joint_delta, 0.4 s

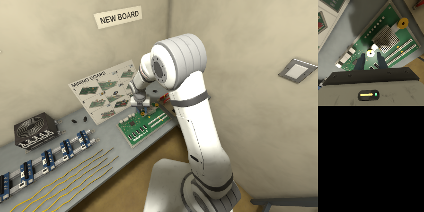R joints -45 32 107 0 39 34, 428 363 74, 1 1 -100, 19 -98 -1, 35. Torso joints 524. Base. Head 11 51. Camera -2 165 694, 62 12 -78, 20 -98 0

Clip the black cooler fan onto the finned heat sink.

R499508495504505474500 B500500500
